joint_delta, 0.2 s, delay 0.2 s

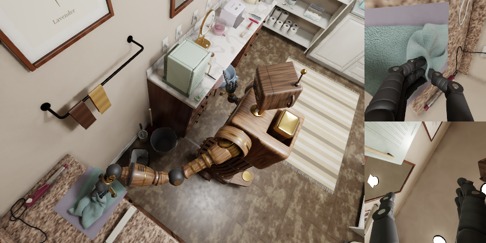R joints -40 16 136 13 58 -47, 314 -254 1057, 43 9 90, -75 58 31, 126, tips 0 -75 145, 23 74 147, 0 74 147, -23 74 147. L joints 43 58 57 14 -81 -140, 540 864 940, 18 62 -76, 22 73 65, 2, tips 0 12 146, 23 -9 147, 0 -8 147, -23 -5 146. Torso joints 620. Camera 197 712 2105, 16 -40 -90, -82 -56 10

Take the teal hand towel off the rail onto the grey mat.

Rt500500500i500500500m500500500r500500500 L456479498394597590498t500497498i500500499m500502499r500499500
